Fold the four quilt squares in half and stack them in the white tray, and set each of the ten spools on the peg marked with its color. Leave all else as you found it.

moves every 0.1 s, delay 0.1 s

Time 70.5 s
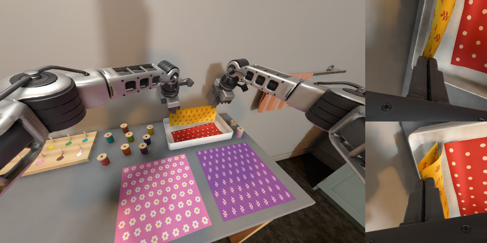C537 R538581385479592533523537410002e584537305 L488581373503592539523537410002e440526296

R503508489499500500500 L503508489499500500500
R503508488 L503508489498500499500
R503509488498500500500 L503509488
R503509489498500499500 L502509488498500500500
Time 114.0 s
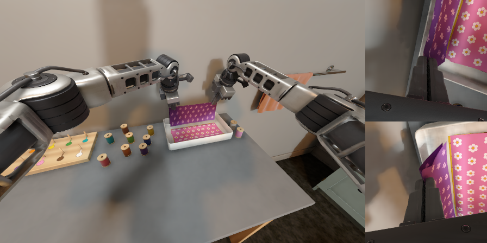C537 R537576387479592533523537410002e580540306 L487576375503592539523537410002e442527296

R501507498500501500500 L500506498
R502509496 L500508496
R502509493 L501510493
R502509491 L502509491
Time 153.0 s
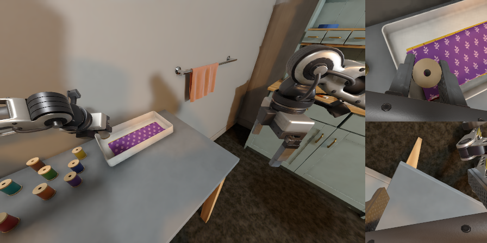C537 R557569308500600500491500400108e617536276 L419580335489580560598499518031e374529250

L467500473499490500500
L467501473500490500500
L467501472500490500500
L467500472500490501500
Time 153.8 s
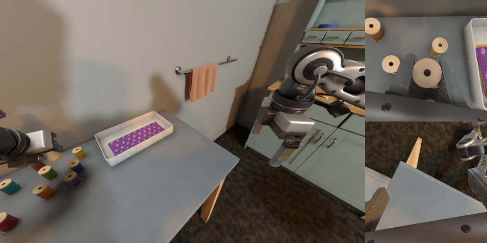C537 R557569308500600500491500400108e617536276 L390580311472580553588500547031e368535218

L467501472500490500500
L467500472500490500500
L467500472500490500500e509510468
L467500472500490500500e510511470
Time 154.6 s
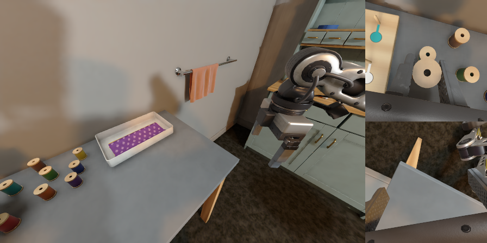C537 R557570308500600500491500400108e617537275 L359581284457580541569500573031e376543190

L468502472500489501500
L470504474500490501500
L479511482500493500500e507505489
L489517490
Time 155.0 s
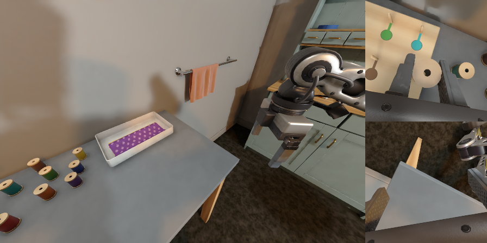C537 R557570308500600500491500400108e617537275 L348583274452580536559500581031e380544182

L495516496500499500500
L499511499
L501506500
hold
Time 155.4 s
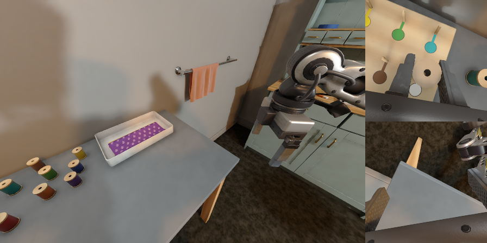C537 R557569308500600500491500400108e617536276 L346588272451580535557499582031e381544181

L500500500
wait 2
L499500501
L498500502
L498502502
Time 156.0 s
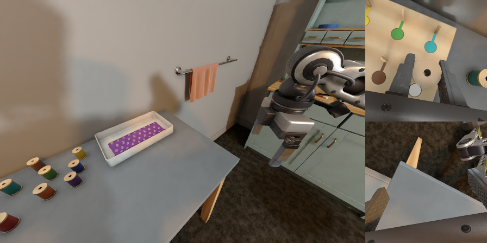C537 R556569308500600500491500400108e617536276 L345588273451580535558499582031e381544182

L499503501
L500504500
L501506500
L500506500
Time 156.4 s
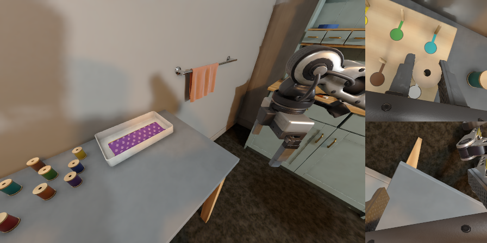C537 R556569308500600500491500400108e617536276 L345591273451580535558500582031e380544182

L500505500
L500505500
L500506500
L500506500
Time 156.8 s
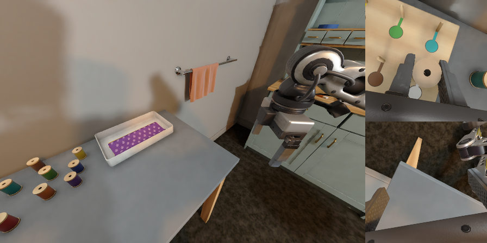C537 R557569308500600500491500400108e617536276 L345593273451580535558499582031e380543182

L500505500
L500505500
L500506500
L500506500
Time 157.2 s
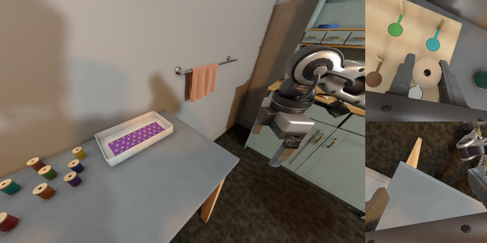C537 R557569308500600500491500400108e617536276 L345595273451580535558499582031e380543182

L500505500
L500503500
L500502500
hold
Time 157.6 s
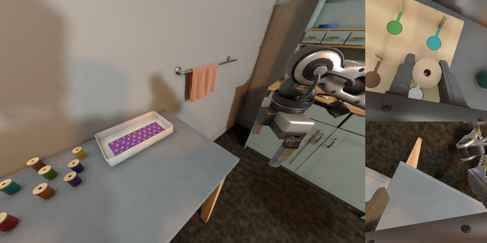C537 R557569308500600500491500400108e617536276 L345597273451580535558499582031e380543183

hold
hold
L500500500500500500512
hold
hold
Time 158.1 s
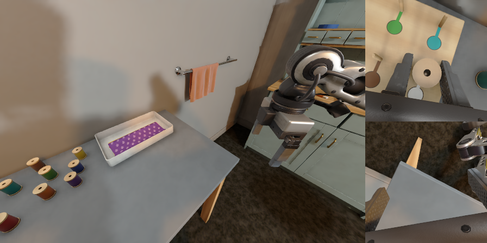C537 R557569308500600500491500400108e617536276 L345597273451580535558499582043e380543183

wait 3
L500498500
L500494500
L501487500e501502500
L501478500e501502500
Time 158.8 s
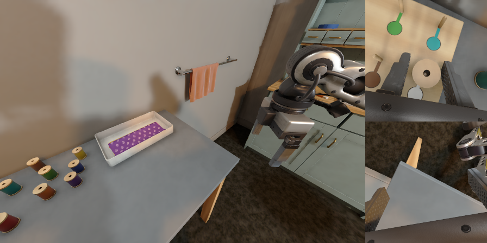C537 R556569308500600500491500400108e617536276 L345594273451580535558500582043e380544182

L504473503500501500500e500501500
L514476507498504499500e497500504
L518483510497506498500
L511492507
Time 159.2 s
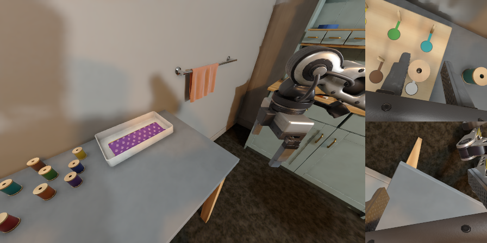C537 R556569308500600500491500400108e617536276 L350584275454582535562500579043e379544184

L503498502
hold
hold
L517499509498506498500
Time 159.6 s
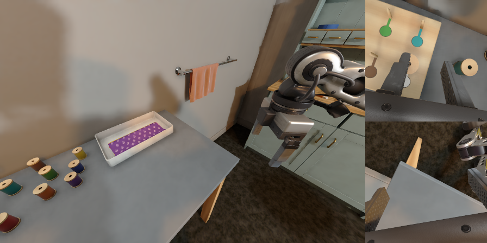C537 R557569308500600500491500400108e617536276 L352584276456582535563501578043e379543185

L534498517496511496500
L540498522495513495500
L539499523495513495500
L537500525495513495500
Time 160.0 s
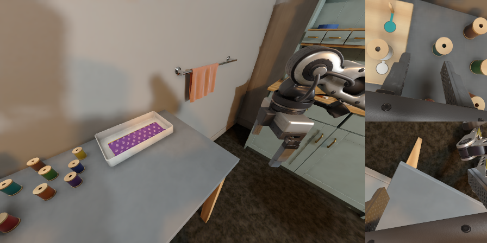C537 R557569308500600500491500400108e617536276 L367583285467587537576501565043e374540193

L536501527495513495500
L536501526494513496500
L536502524494513496500
L538504520494512496500
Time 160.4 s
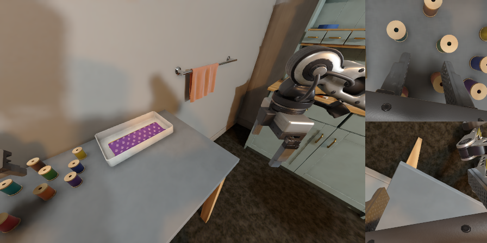C537 R557569308500600500491500400108e617536276 L383584296480592534587501549043e369536209

L541506515494512497500
L542508511495512498500
L540509510495511498500
L532512508495509498500e502494527
